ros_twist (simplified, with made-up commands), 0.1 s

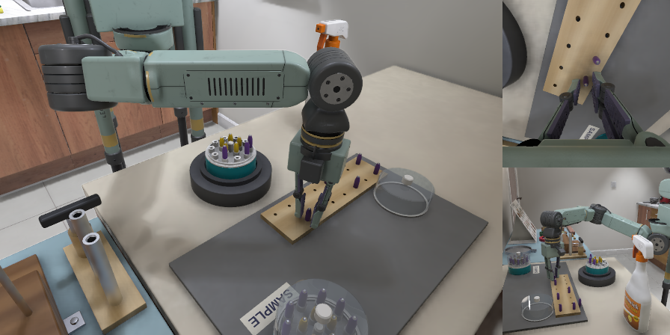R 723 180 49, 0 0 -100, 75 66 0, 20. Base. Camera 1065 -94 456, -73 34 -60, 40 92 2

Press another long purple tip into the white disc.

twist: {linear: {x: 0.000, y: 0.000, z: 0.000}, angular: {x: 0.00, y: 0.00, z: 0.00}}
gripper: {position: 0.000}
cmd_vel: {linear: {x: 0.000, y: 0.000}, angular: {z: 0.00}}
